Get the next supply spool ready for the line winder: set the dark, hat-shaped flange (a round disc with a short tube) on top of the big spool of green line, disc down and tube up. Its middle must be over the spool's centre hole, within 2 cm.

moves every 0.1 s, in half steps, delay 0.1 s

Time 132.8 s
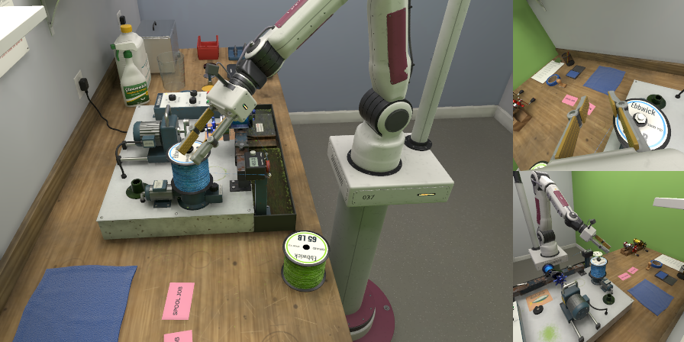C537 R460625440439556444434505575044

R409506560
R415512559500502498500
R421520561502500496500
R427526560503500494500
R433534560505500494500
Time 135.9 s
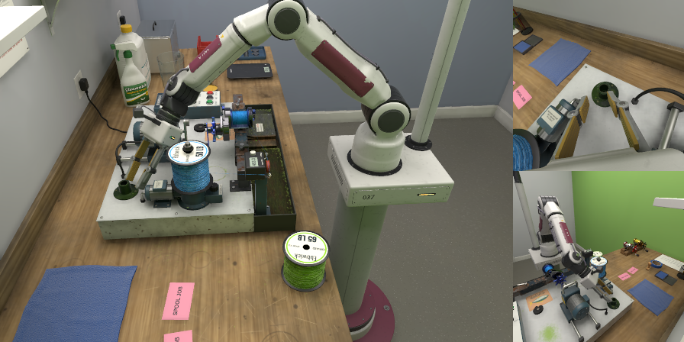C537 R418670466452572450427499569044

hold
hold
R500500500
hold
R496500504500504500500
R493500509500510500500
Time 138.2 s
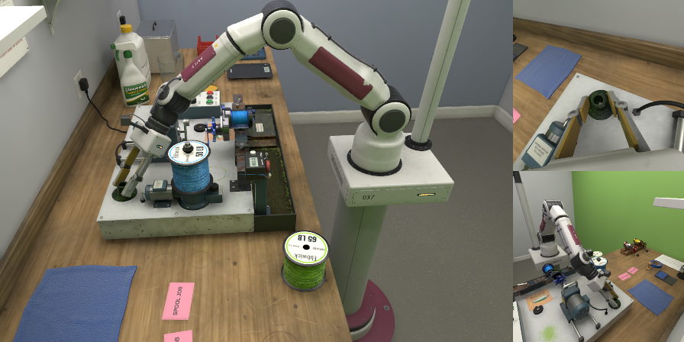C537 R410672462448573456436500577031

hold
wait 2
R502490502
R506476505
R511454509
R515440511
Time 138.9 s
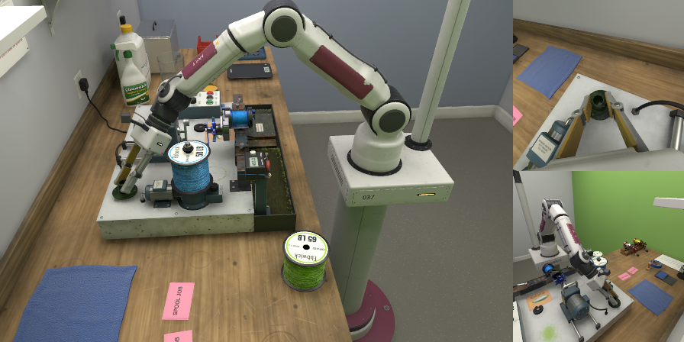C537 R411668463448573456436500577031

R520430498500496500500
R525428484500494500500
R531430463500490500500
R538436451500488500500
R547442438500486500500
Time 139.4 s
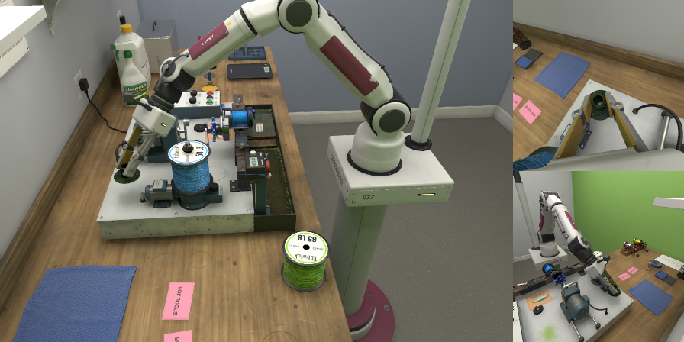C537 R417652458450573454432500573031

R552446429498484500500
R560450425498482500500
R568458422500482500500
R578468423500482500500
R586478425500482498500
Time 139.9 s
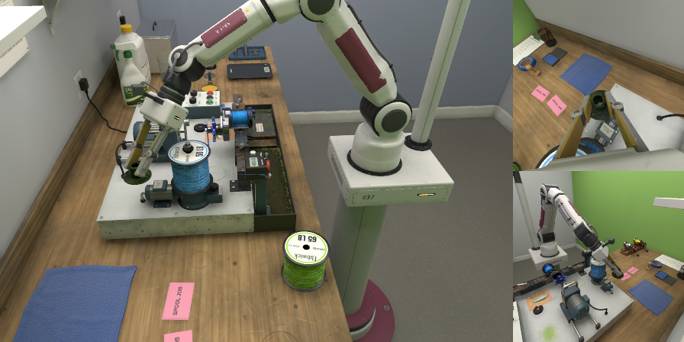C537 R432641441456573448423499564031

R595486430500480498500
R603492435500480498500
R610498443500480498500
R614504448500480498500
R619508456500480498500
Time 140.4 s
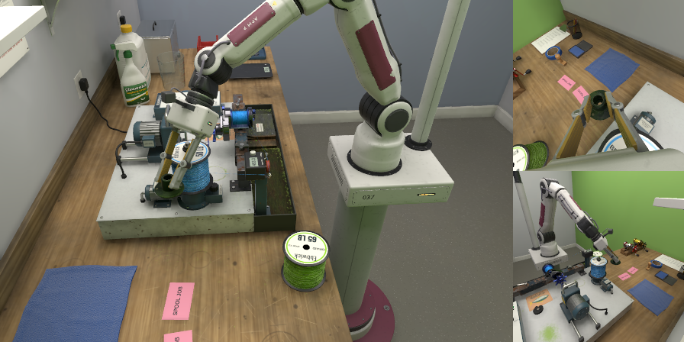C537 R456639427465573442414500551031

R623512460500480498500
R623514464500480498500
R624518468500480500500
R624520472500482500500
R624522474500482498500
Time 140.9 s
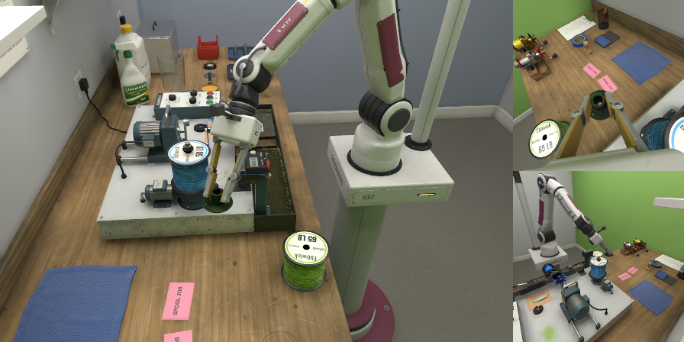C537 R485643418473573437408499538031

R620524476500480498500
R616524476500480498500
R613528481500480498500
R607528481500480498500
R597530486500480498500
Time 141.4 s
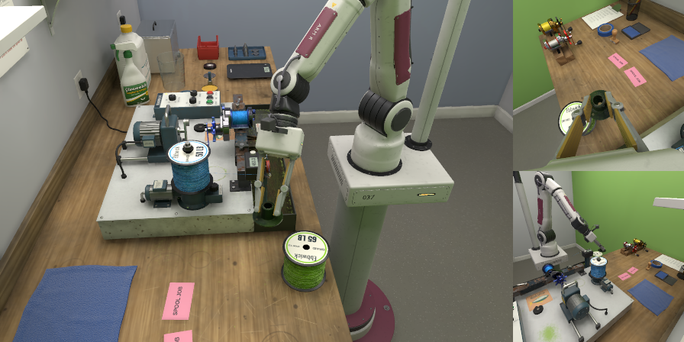C537 R513649413483573434403500524031

R587528487500480500500
R575526490500484500500
R561522491500486498500
R544516494500490498500
R526512496500492498500
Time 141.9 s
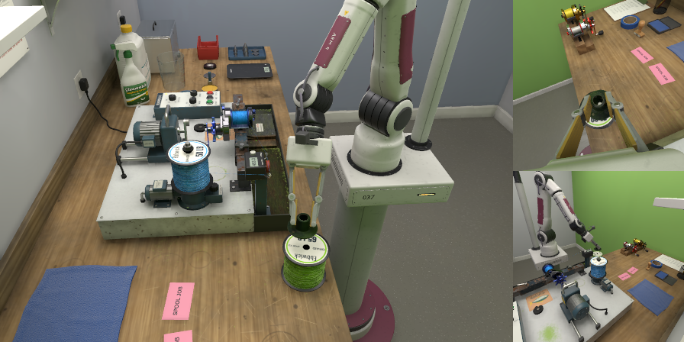C537 R530655411492573432401500511031

R512506499
R504502500
hold
hold
R500508498
R500518496
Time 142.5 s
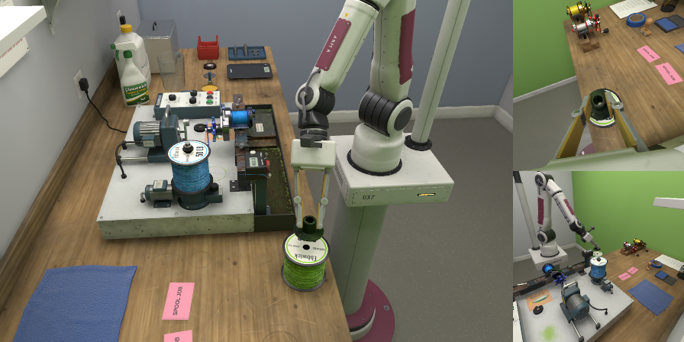C537 R531656411493573432400500510031

R500530494
R500536494
R500540496
R500538498
R500532498
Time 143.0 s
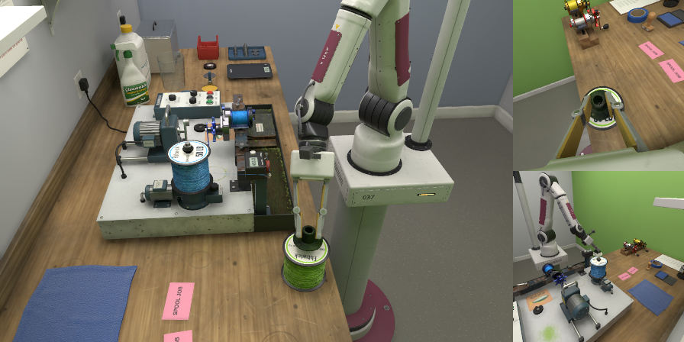C537 R531664410494573432400500510031

R500524500
R500518500
R500512500
hold
hold
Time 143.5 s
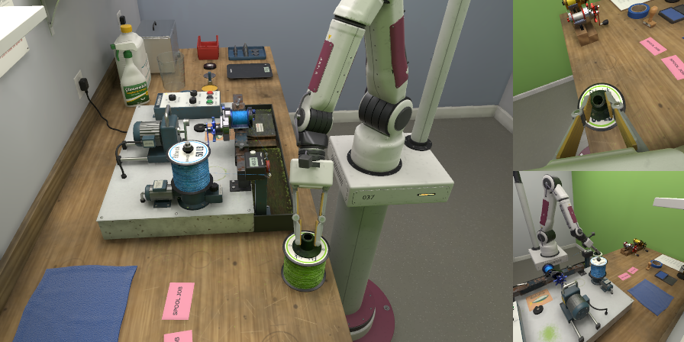C537 R531668409493573432401500510031

hold
R502502500500500500535
hold
hold
hold
hold
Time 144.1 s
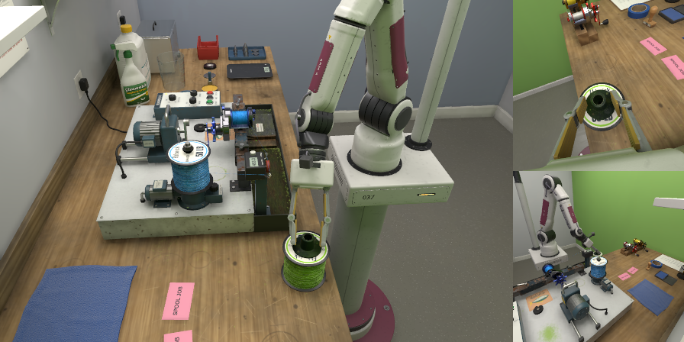C537 R531668409493573432401500510066

hold
R500494504
R501482512
R502464524
R503446536
R504430544
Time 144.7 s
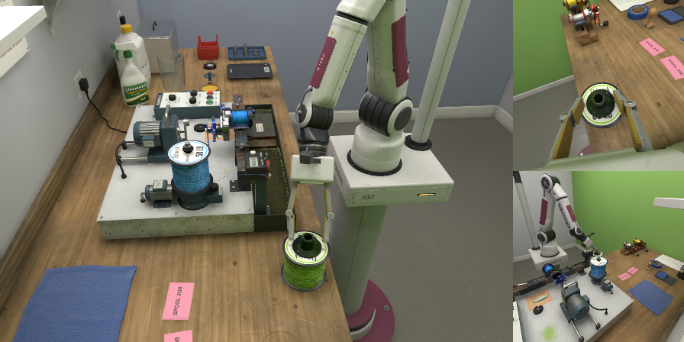C537 R531662413493573432401500510066

R504418546
R504416544
R503422538
R502436528
R501456518
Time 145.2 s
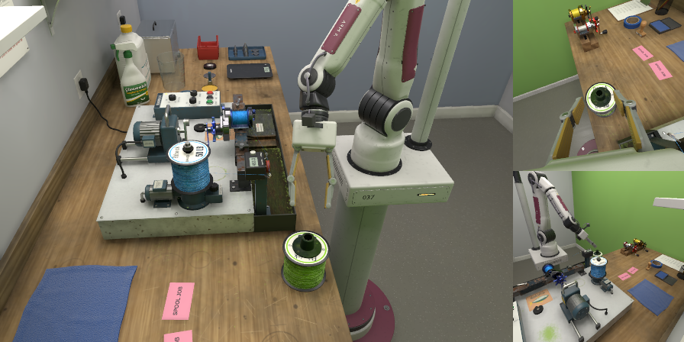C537 R532645422493573432401500510066

R501474510
R500488504
hold
hold
hold
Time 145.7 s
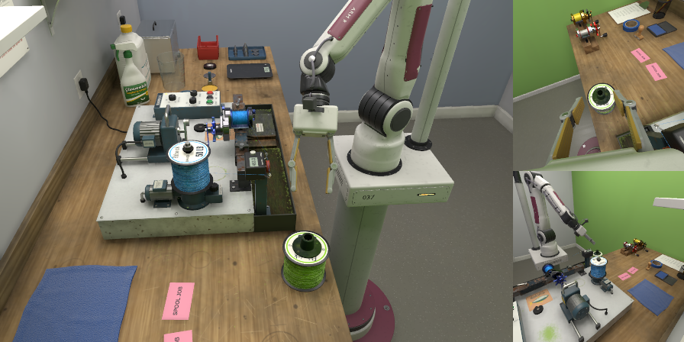C537 R532640424493573432400500510066

hold
hold
hold
hold
hold
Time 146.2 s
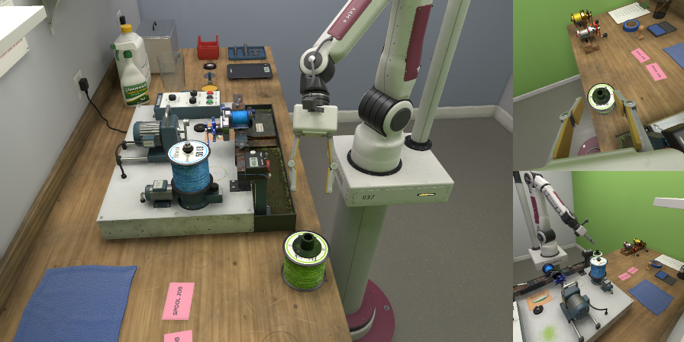C537 R532641424493573432400500510066

hold
hold
hold
hold
hold
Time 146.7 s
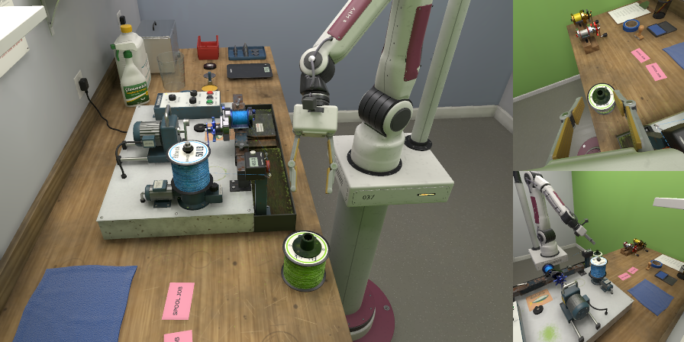C537 R532641424493573432400500510066

done
